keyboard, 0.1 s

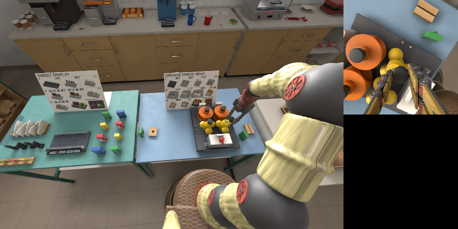R 390 727 430, 0 100 0, 57 0 -82, 34. Base. Camera 926, 0 84 54, 100 0 0

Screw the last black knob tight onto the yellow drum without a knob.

> a5 f3 w2 q5 x9
